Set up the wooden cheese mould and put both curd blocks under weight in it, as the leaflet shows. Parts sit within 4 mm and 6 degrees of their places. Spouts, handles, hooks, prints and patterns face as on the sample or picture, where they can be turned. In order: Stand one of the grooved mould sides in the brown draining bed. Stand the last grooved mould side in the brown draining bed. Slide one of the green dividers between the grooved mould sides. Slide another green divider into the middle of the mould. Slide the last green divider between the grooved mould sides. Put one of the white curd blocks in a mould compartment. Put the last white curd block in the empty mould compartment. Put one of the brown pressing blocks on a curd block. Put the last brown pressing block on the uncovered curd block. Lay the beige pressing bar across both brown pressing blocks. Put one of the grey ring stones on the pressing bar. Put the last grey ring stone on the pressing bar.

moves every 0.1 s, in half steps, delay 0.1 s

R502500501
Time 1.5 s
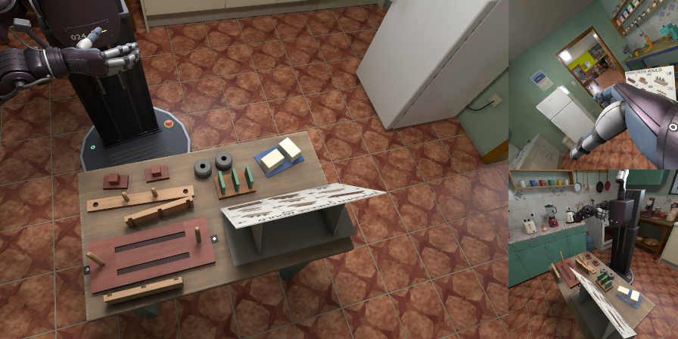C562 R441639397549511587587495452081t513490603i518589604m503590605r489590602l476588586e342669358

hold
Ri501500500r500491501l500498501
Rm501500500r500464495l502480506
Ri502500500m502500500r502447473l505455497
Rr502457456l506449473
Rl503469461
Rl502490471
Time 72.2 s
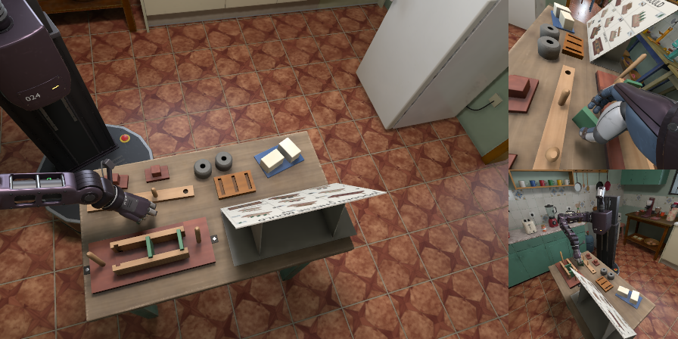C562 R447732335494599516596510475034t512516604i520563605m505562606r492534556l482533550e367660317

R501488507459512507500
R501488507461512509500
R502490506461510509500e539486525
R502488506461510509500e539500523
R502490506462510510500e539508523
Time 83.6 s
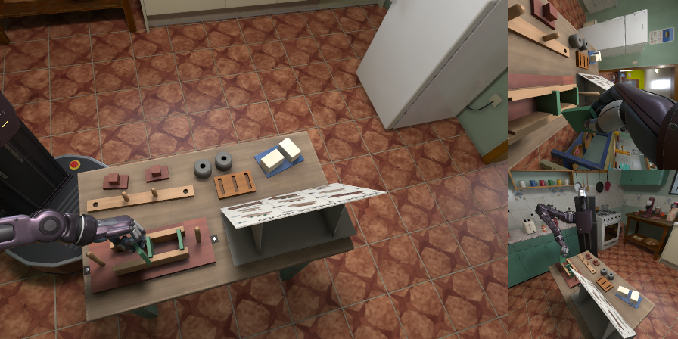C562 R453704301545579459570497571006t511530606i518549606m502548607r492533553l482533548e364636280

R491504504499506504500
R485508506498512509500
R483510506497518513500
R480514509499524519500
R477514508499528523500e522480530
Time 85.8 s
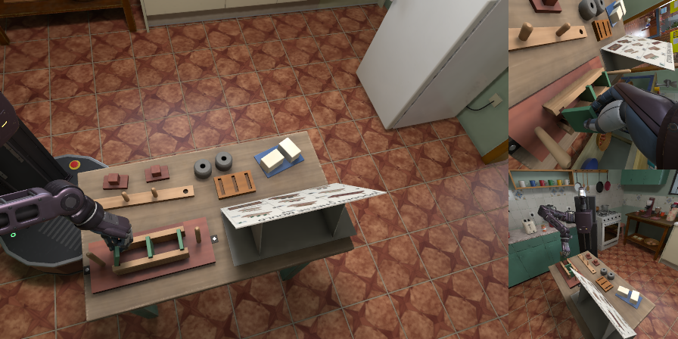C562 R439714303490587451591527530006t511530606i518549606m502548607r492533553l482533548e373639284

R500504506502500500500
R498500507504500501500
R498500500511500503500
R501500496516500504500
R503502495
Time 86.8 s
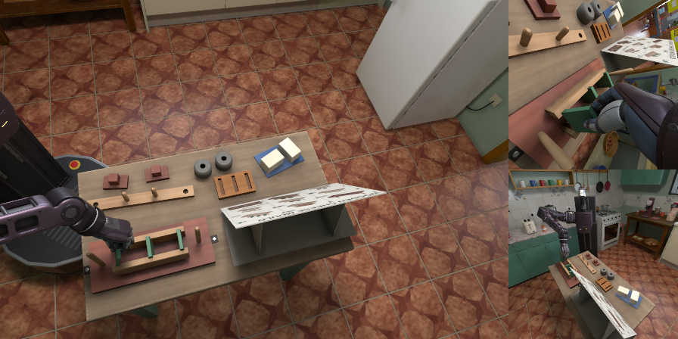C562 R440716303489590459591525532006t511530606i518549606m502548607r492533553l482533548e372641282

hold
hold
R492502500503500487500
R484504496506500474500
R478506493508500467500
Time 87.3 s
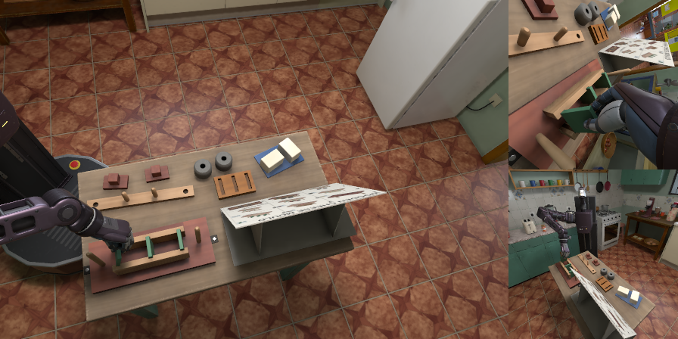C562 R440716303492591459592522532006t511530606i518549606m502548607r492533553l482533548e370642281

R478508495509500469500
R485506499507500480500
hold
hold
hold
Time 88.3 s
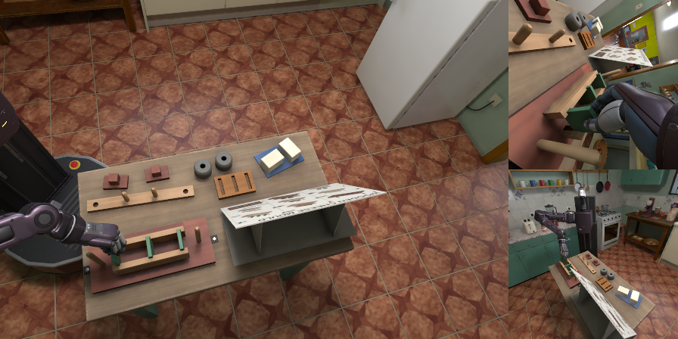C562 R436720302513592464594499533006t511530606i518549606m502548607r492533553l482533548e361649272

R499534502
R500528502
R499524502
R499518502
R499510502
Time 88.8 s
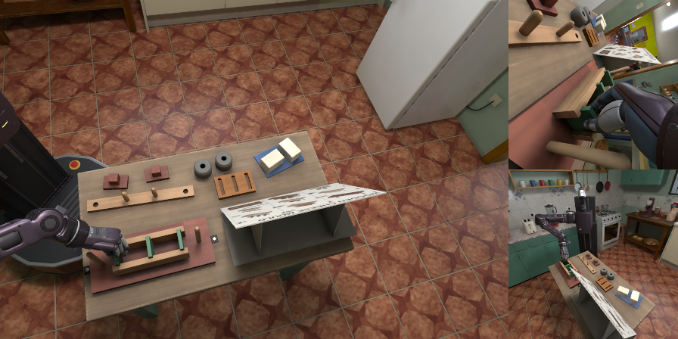C562 R436727302514592464594499533006t511530606i518549606m502548607r492533553l482533548e362657271

hold
hold
R500502500t500501499i500499499m501500499
Rt501500500i500499500m500499500
Rt500498500i500502500m499502500
Rt500496500i499504500m499504500
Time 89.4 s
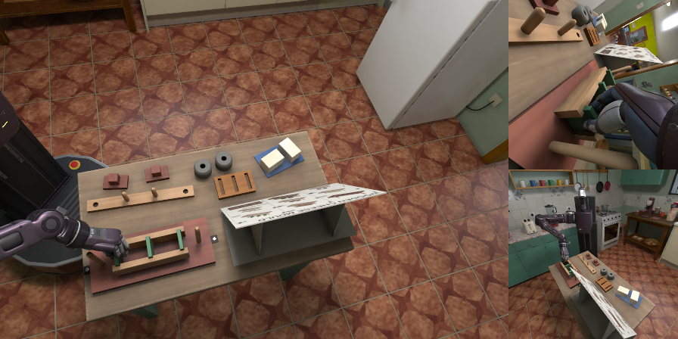C562 R436728302514592464594499533008t511529606i518550606m502549607r492533553l482533548e362658270

R500498502t500490499i500510499m500510499r500500501l500500501
R500494502t501481499i500518499m501519499
R500482502t501478499i501522499m502523499r500500502l500500501
R498468507i502516500m503516499l500500501
R493458531504494501500
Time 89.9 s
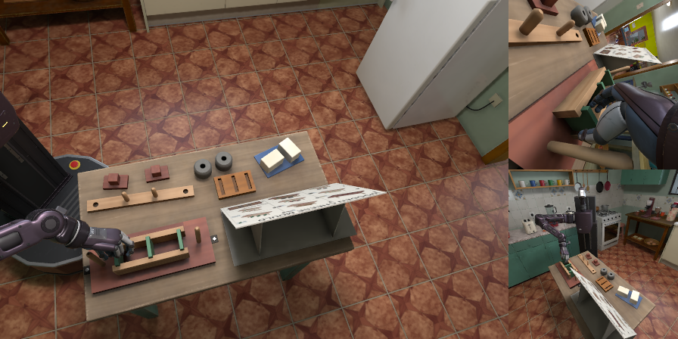C562 R436726302514592464594499533050t512508605i518571605m503571606r492533555l482533549e362657270

R489458554507488502500t501497500i501502500m502502499
R488466561511480503500
R489476554512474505500
R493482537512478507500
R496482526508484506500
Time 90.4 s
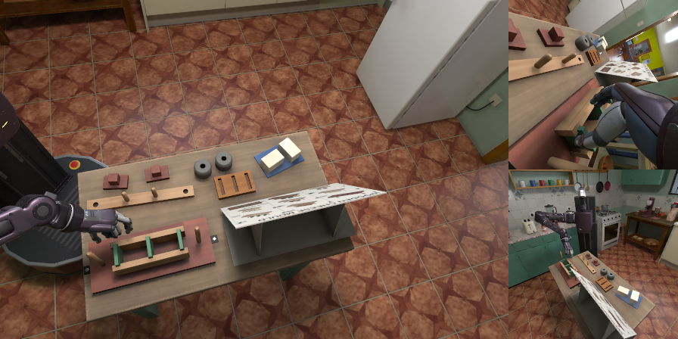C562 R434719313516595473589499545059t513503605i520575606m505575605r492533555l482533550e362651272

R498486515
hold
R499498502
hold
hold
B500503497
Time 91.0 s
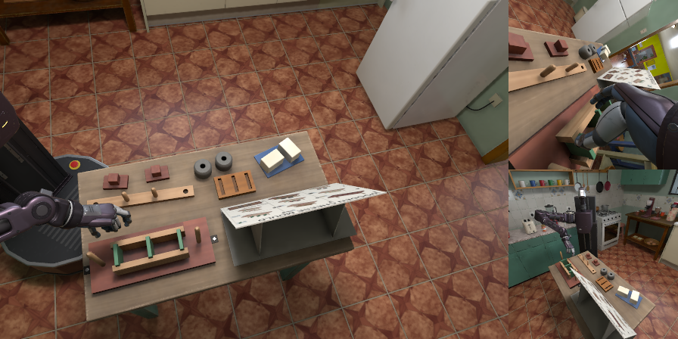C562 R434717315515596476587499550059t513503605i520575606m505575605r492533555l482533550e361648273

B499511489
B497523476
B496535464
B495545453
B495554445
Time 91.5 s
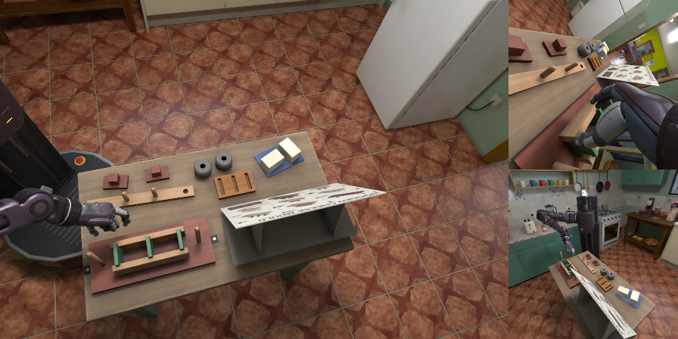C562 R432717317513596475590499544059t513503605i520575606m505575605r492533555l482533550e358648279

B494561437
B494565433
B495566432
B495566432
B495563434
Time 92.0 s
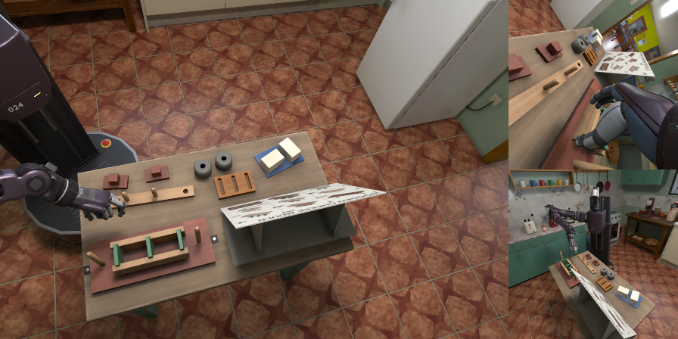C562 R428716324508596473597499525059t513503605i520575606m505575605r492533555l482533550e347648304

B495558439
B496549449
B496541457
B496530468
B497518481
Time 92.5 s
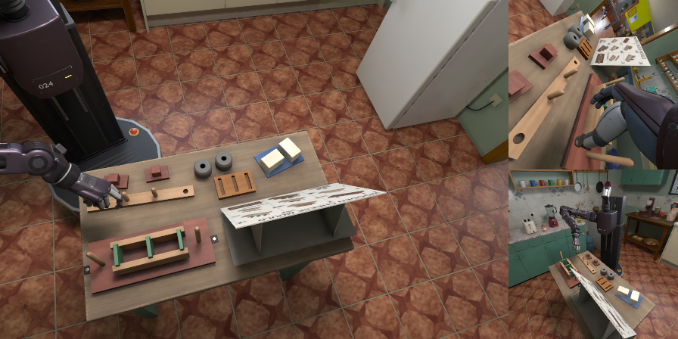C562 R426716332501596472600499502059t513503605i520575606m505575605r492533555l482533550e341648329

B500508494
B505506506
B513511516
B521519525
B528527533
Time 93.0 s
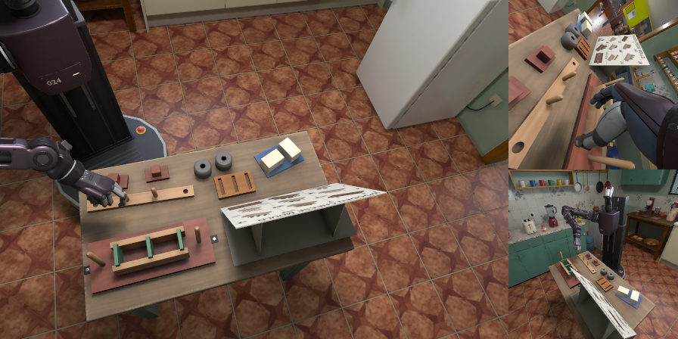C562 R429716333501596472600499500059t513503605i520575606m505575605r492533555l482533550e346648332

B534534541
B539540548
B543545554
B546547557
B548549560
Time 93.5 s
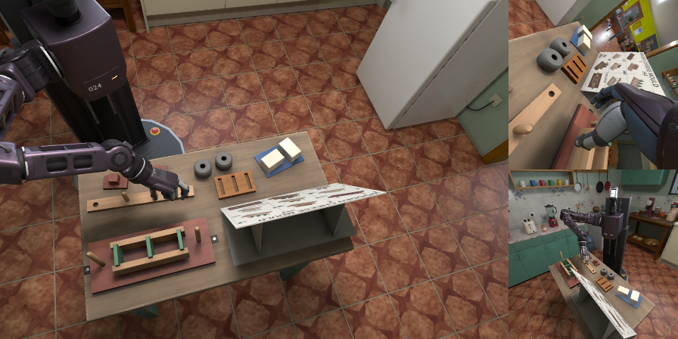C562 R472717340505596472599499516059t513503605i520575606m505575605r492533555l482533550e390648325

B547549559
B547549558
B546547556
B541542552
B537537547
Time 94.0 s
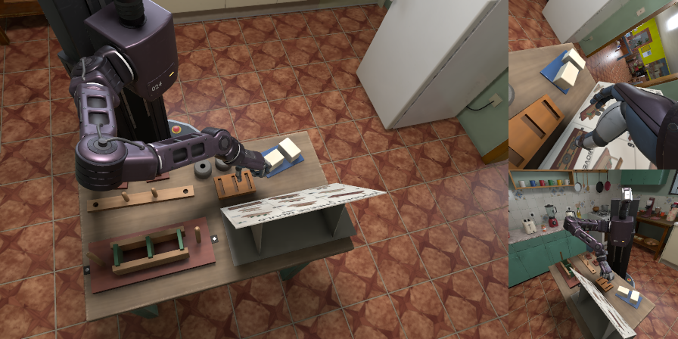C562 R528717359511596474593499537059t513503605i520575606m505575605r492533555l482533550e450648327

B532532539
B526525531
B518518522
B510510513
hold
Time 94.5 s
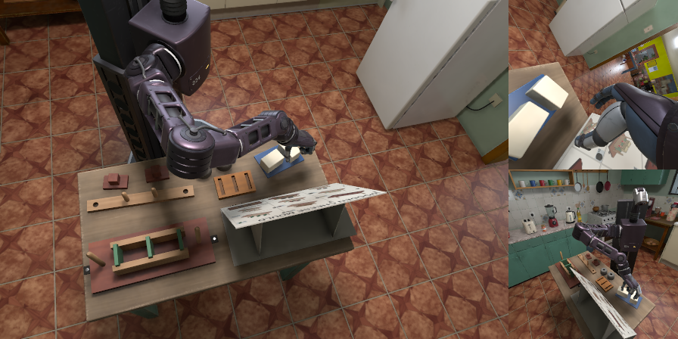C562 R560717378514596476587500549059t513503605i520575606m505575605r492533555l482533550e486648335

hold
hold
hold
hold
hold
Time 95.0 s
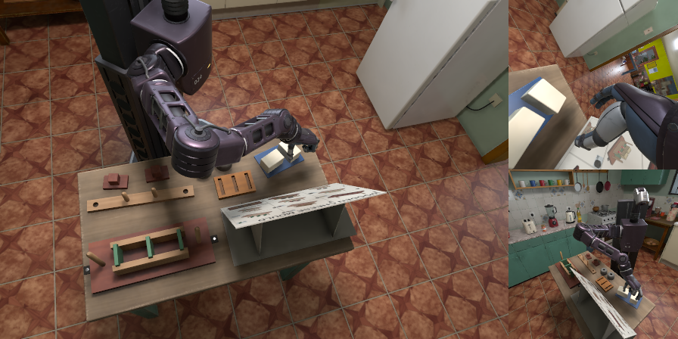C562 R561717378515596476587499550059t513503605i520575606m505575605r492533555l482533550e488648336

hold
hold
Rt500499500i500502500m500496500
Rt500495500i498506500m499483494
Rt500490499i495511499m499469479
Rt500488499i494511499m500468467
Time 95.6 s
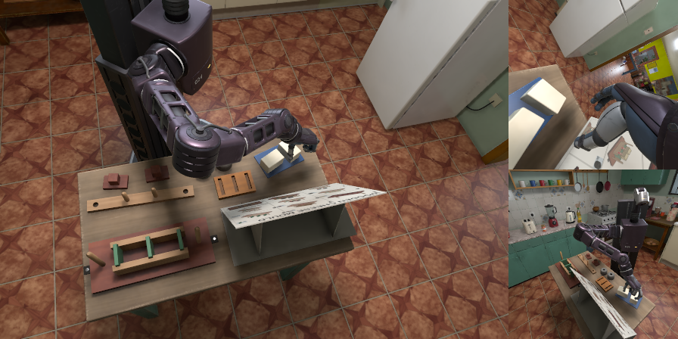C562 R561717379515596476587499550059t513500605i518579606m504563601r492533555l482533550e488648336

Rm501480466
Ri498503499
hold
Rm500500497
Rt500507501i499496501
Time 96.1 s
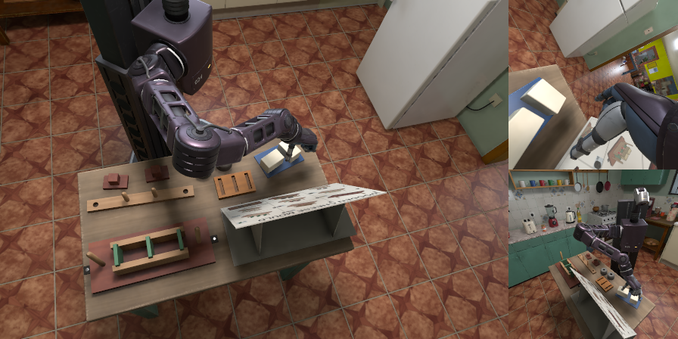C562 R561717379515596476587499550060t513490603i513589604m505536563r492533555l482533550e488648336

R499506511500498500500t500509501i499488501
R495512520502494501500
R490524533505488505500t500505500i500495500
R488532544508484506500t500505500i500497500
R486540551510480508500t500503500i500496500
R486538553510480508500t500508501i501489501m500500498r500501499l501500499
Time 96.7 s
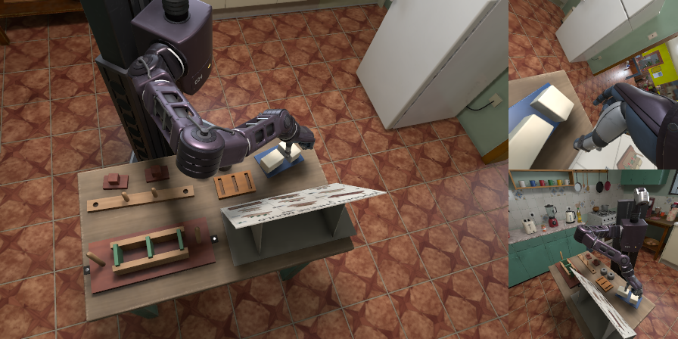C562 R559721384514597480583500555044t513501604i512577605m505537563r492533555l482533550e491651336

R488532542508484506500t500504500i500497500m500500499r500501500l501500500
R490524533505488503500t500501500i500502500
R495512520502494501500t500498500m500500501r500500501l500500501
Rt500498500i500503500
hold
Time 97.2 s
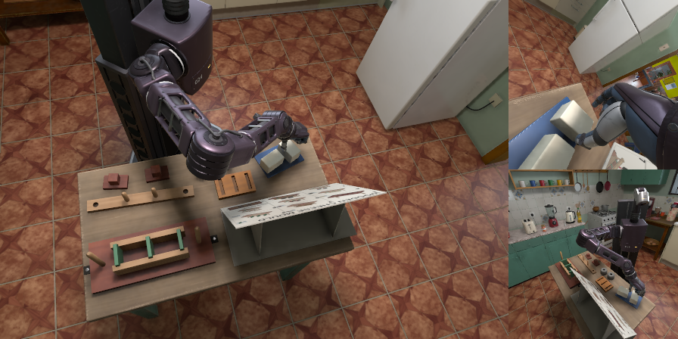C562 R557728393512598487576500565037t513505605i513573605m505537562r492534555l482533549e495655338

hold
R498514500t500503500i500496500
R498528500500502500500t500504500
R498536500i500496500
R500530502t500503500i500496500
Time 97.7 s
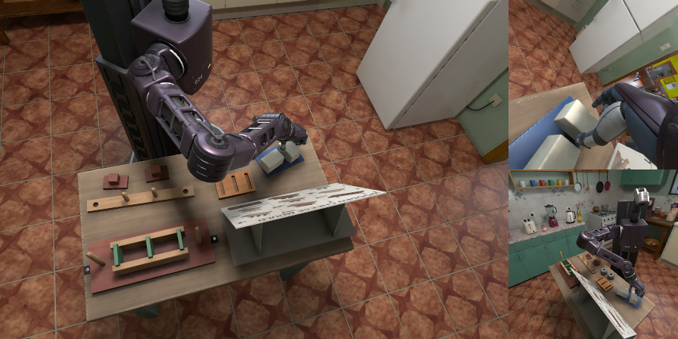C562 R556731393511598487576500564035t513507605i513571606m505537562r492534556l482533550e496657338

R500518502t500503500
Rt500499500i500500499
Rt500504500i500495500m500500499r500500499
R499500502t500502500i500499500m501500500r499500500
Rt500506500i500494500r500500499
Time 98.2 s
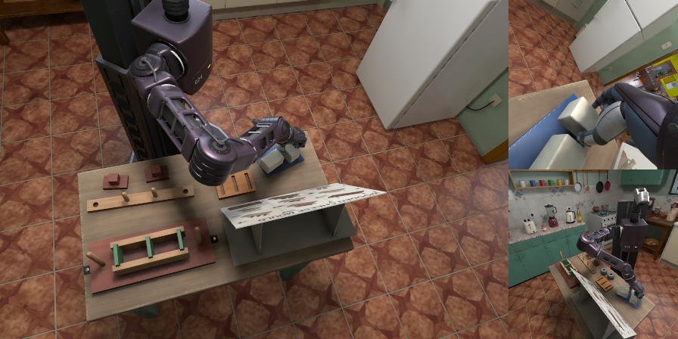C562 R557735393511598487577500564029t513510605i513566605m505537562r492534555l482533550e497661337

Ri500495500m500500501r500500501
Rt500504500i500495500r501500500
Ri500497500
Rt500508499i501493499m500500497r500500498l500500498
Rr499500497
Rt500510498i501490498l501500498
Rm500500497r500500498l501500498
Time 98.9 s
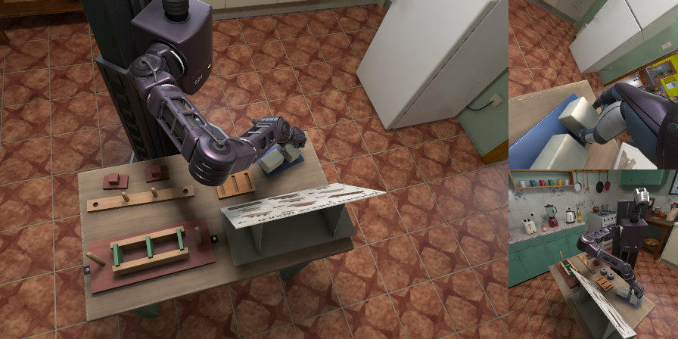C562 R557735393511598487577500564023t513514605i513563605m505537560r492534553l482533548e497661337

Rr500500498
Rt501508499m500500497r500500498l500500498
Rm500500497r500500498l500500498
hold
Rm500500498r500500498l500501498
R499496502
hold
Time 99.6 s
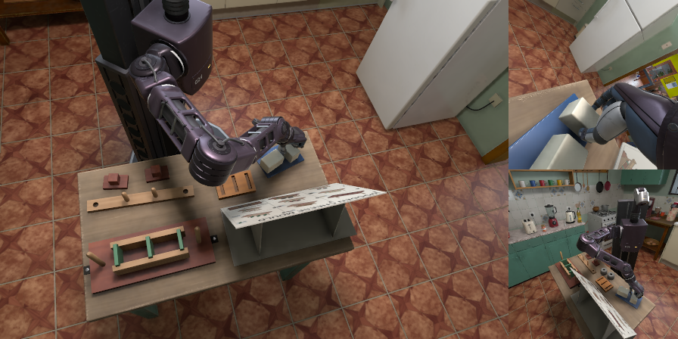C562 R557735393511598487577500564021t513515604i513561605m505537555r492534550l482533545e497661337

hold
R500498502t500509499m500501499r500501499l500501499
hold
R500496502
R499482502
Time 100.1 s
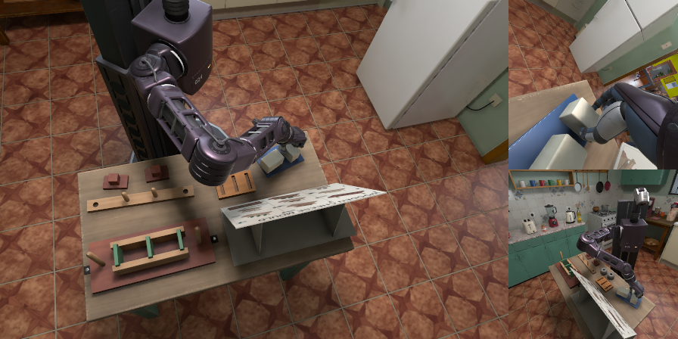C562 R557734393511598487577500564021t513516604i513561605m505538554r492534548l482535543e497661337

R499464502r500501499
R499440502
R499422502e484430510
R500426502
R499444502
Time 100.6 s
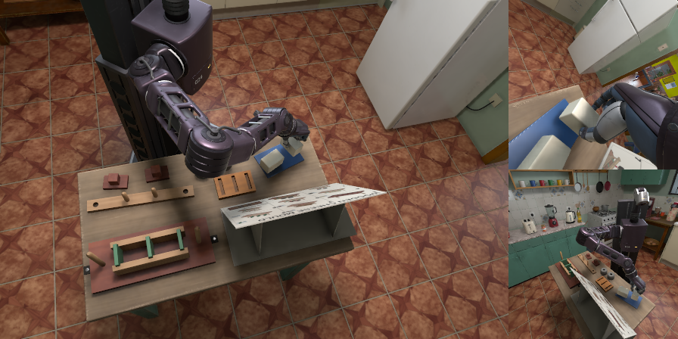C562 R557723393512598487577500564020t513516604i513561605m505538554r492535547l482535543e495652338

R499470502
hold
R500498502
hold
hold
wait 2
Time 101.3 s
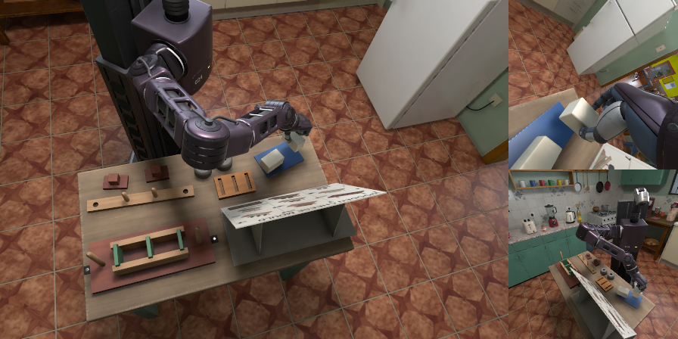C562 R557717393511598487577500564020t513516604i513561605m505538554r492535547l482535543e493646339

B499501495
B498502487
B497504476
B497507467
B496509457
B495510449
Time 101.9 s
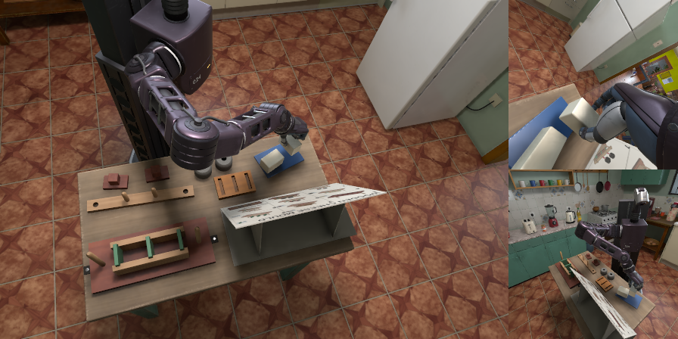C562 R553717389511598486580500559020t513516604i513561605m505538554r492535547l482535543e486646339

B494511442
B493513435
B492514429
B492515424
B492516420
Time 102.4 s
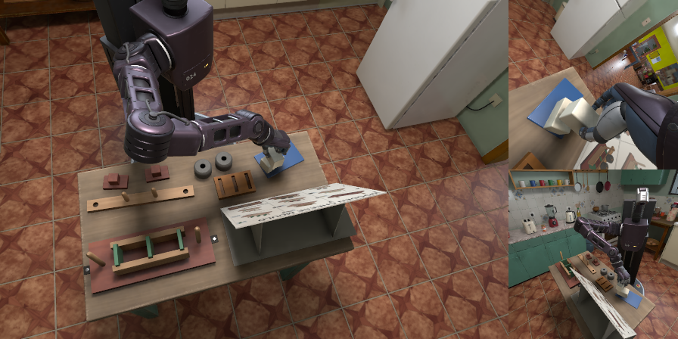C562 R540717378508598485590500543020t513516604i513561605m505538554r492535547l482535543e462646342

B492516418
B492517416
B492517417
B492517417
B492515420
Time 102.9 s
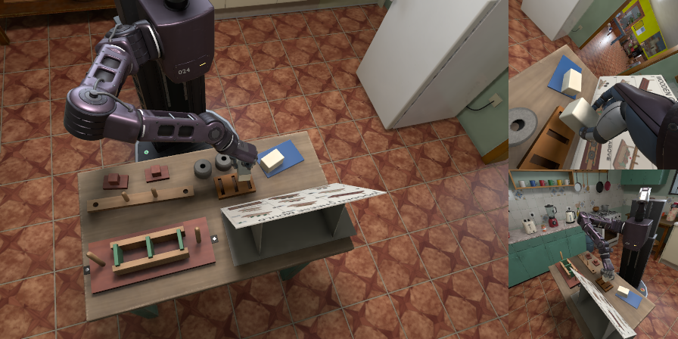C562 R515717364502598483599500511020t513516604i513561605m505538554r492535547l482535543e432646355

B492515423
B493514429
B493513434
B494512439
B495511447
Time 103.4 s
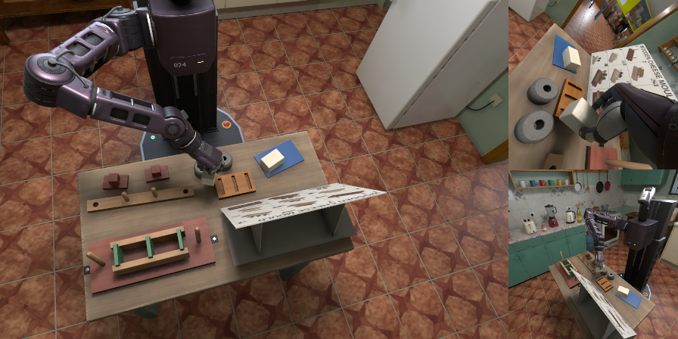C562 R493717361498598483599500486020t513516604i513561605m505538554r492535547l482535543e409646374

B496509456
B496507465
B497505473
B498503484
B499501493
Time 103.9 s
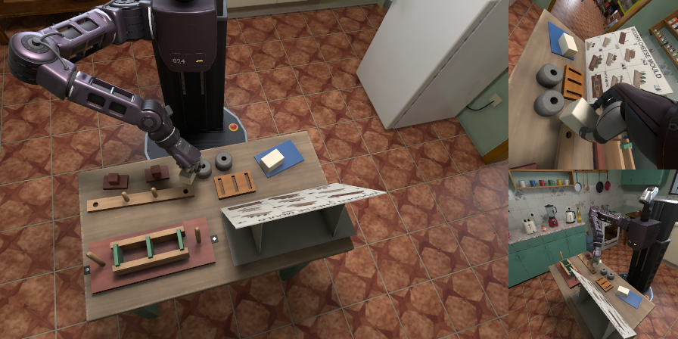C562 R478717361495598483595500469020t513516604i513561605m505538554r492535547l482535543e398646387

hold
hold
hold
E495492
E482473
E468451
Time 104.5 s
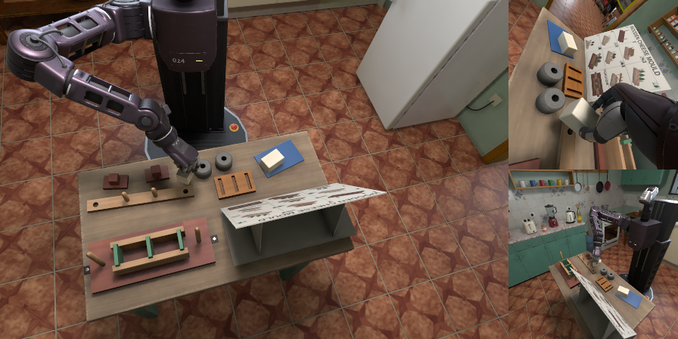C562 R477717361495598483595500468020t513516604i513561605m505538554r492535547l482535543e397646388

E463443
E471456
hold
hold
hold
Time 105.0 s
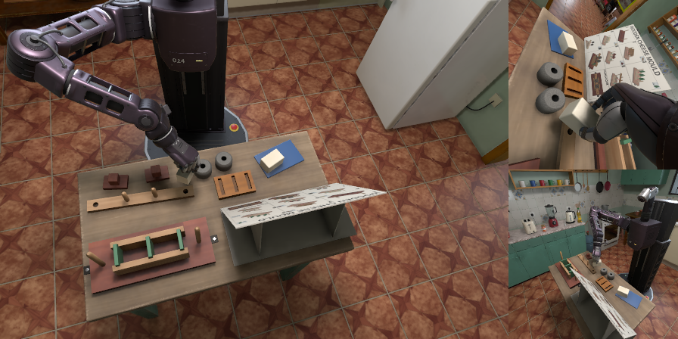C562 R477717361495598483595500468020t513516604i513561605m505538554r492535547l482535543e397646388

hold
hold
hold
R499496490500504500500
R496494473500510500500
R492492454500518500500
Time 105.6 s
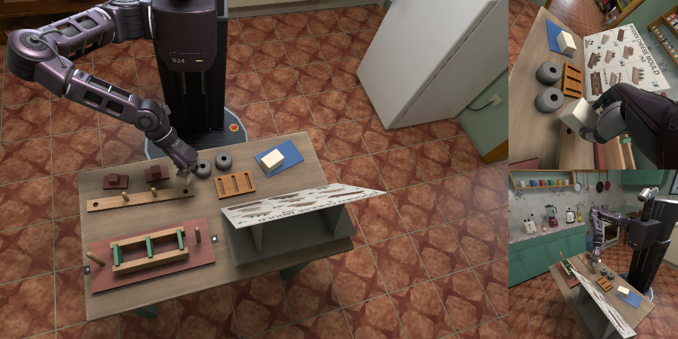C562 R476717360495599484594500466020t513516604i513561605m505538554r492535547l482535543e397646388

R490490442500526500500
R489488434500534500500
R490486430500540500500
R490486432498542500500
R489488434498542502500
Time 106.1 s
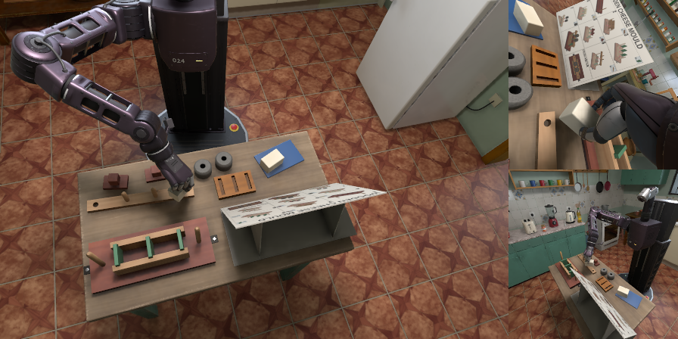C562 R473715345491599486582500443020t513516604i513561605m505538554r492535547l482535543e400646387

R489488436498542502500e530494490
R489488436500542500500e534494489
R489488434500542500500
R489488434500540500500
R490490432498540500500
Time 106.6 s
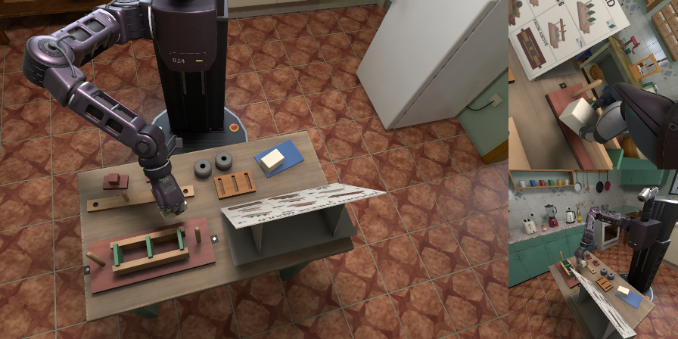C562 R470713330486599490561500420020t513516604i513561605m505538554r492535547l482535543e407646384

R488490430498540500500
R488494432498536502500
R491498438498532502500
R493506452500522500500
R496508469500514500500
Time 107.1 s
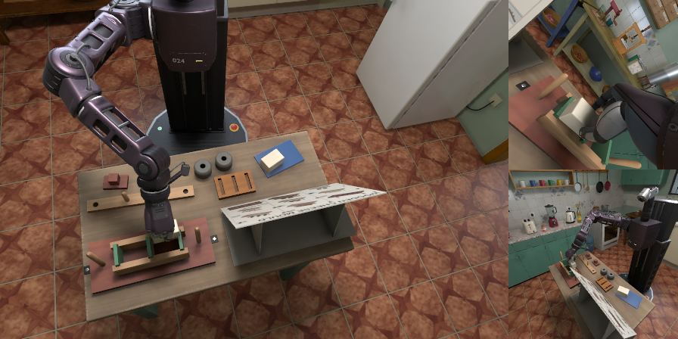C562 R467712312484599495531500405020t513516604i513561605m505538554r492535547l482535543e417649380

R496506485498508500500
R501502496
hold
hold
hold
